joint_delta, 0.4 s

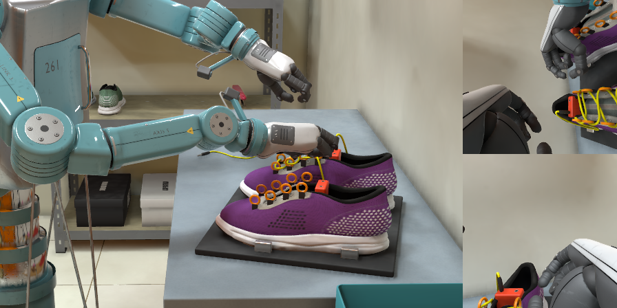R joints 55 28 -57 82 26 -23 83, 663 -50 129, 30 77 -56, 95 -18 25, 6, tips 17 32 106, 18 62 108, 6 43 74. L joints 76 20 -72 101 17 -81 25, 610 55 194, 49 36 -79, -76 62 -19, 8, tips 17 -30 106, 18 -64 108, 6 -44 74. Torso joints 284. Base. Camera 839 -1374 555, -23 92 -31, 97 25 1

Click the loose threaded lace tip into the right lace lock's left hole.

R510475465430565568493501t500500500i500500500m500500499 L544526439549510458408499t500500500i499500500m500500500
